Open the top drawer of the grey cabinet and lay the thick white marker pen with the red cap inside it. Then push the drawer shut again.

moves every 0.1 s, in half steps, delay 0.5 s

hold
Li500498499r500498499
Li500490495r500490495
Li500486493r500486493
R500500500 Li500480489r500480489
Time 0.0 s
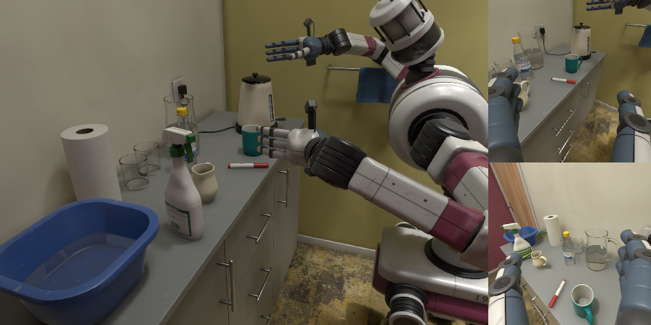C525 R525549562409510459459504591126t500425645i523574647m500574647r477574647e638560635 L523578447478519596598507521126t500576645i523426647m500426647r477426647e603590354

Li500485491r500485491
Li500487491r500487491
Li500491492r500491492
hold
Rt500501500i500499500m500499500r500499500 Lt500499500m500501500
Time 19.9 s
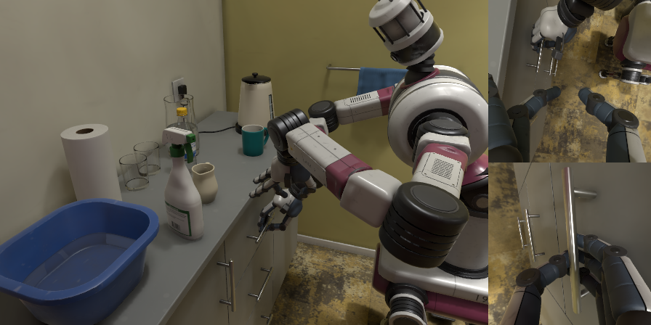C525 R511672493440580496423443529000t500499642i523509648m500510648r477499643e567606570 L526619455511591541597500474023t500521645i523400632m500480647r477400632e562579365

Rt500515492i500496498m500490495 Lt500504500m500496500
R497492504t500505498i500499500m500496499r500500501 Lt500511500m500489500
R497490504t500499500i500501500m500501500r500501501
R499490504t500498500i500502500m500502500r500503501
R502492502t500499499i500503500m500504500r500504501
Rt500500498i500504500m500505500r500506500
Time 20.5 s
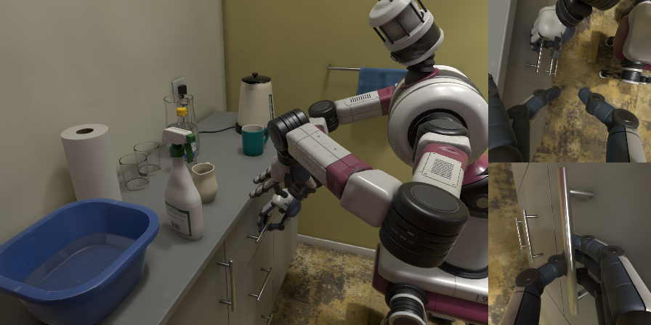C525 R510672494439579495423443529000t500497643i523505646m500509648r477496641e567606570 L526619455511591541597500474023t500521645i523400632m500480647r477400632e562579365

R506494501t500491498i500512500m500511499r500515502
R514486502t500480498i500514500m500514499r500525503
R520474503t500475498i500520500m500515499
R532462502m500512500r500519502
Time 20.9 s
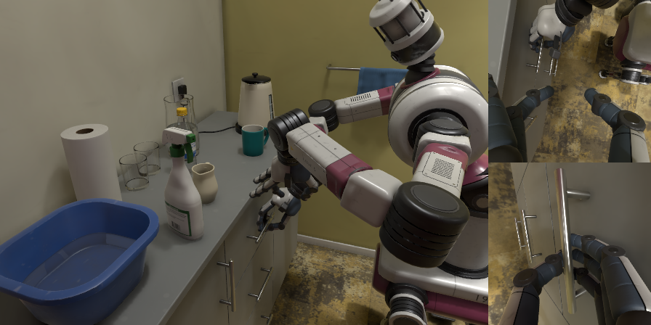C525 R510671494439579495424442529001t500491646i523507647m500509648r477497642e566605571 L526619455511591541597500474042t500530645i523400632m500470647r477400632e562579365

R544452500t500492500m500507500r500512501e500482516
R555444499t500499501e500482514
R559446498t500502501
R547456496t500502501
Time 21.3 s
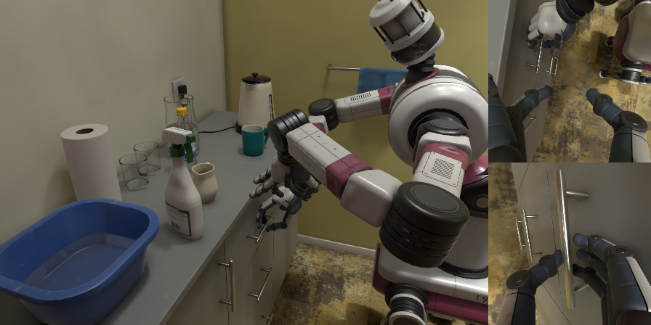C525 R511669494439579495424443529019t500482645i523516647m500519647r477510644e566604572 L526619455511591541597500474045t500532645i523400632m500469647r477400632e562579365

R533470496
R516484498
hold
hold
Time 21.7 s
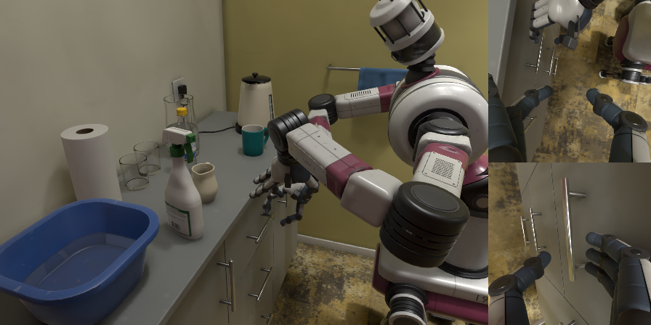C525 R520659494439579495424443529046t500466644i523530647m500530647r477529646e566600575 L526619455511591541597500474045t500532645i523400632m500469647r477400632e562579365

hold
hold
hold
hold
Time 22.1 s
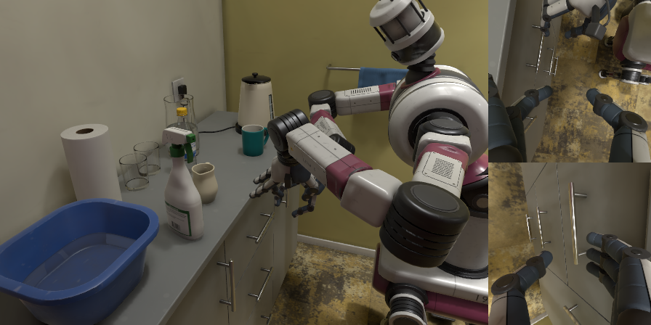C525 R528653494439579495423443529045t500467645i523531647m500530647r477530646e566597575 L526619455511591541597500474045t500532645i523400632m500469647r477400632e562579365

hold
hold
hold
hold
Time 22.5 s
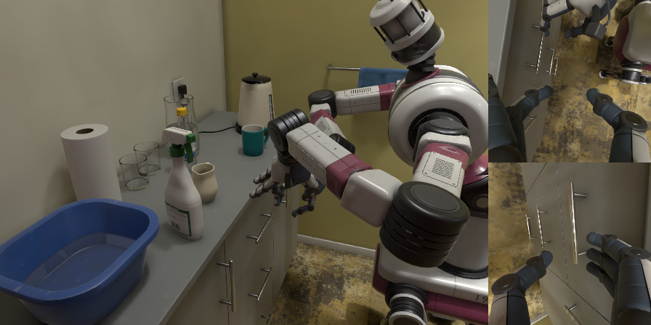C525 R528652494439579495423443529045t500468645i523531647m500530647r477530646e566597575 L526619455511591541597500474045t500532645i523400632m500469647r477400632e562579365

hold
hold
hold
hold
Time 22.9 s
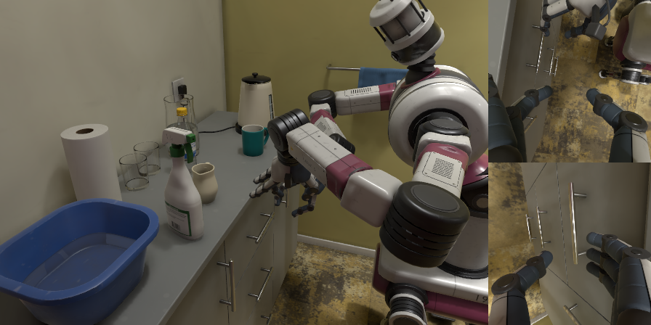C525 R528652494439579495423443529045t500468645i523531647m500530647r477530646e566597575 L526619455511591541597500474045t500532645i523400632m500469647r477400632e562579365

done
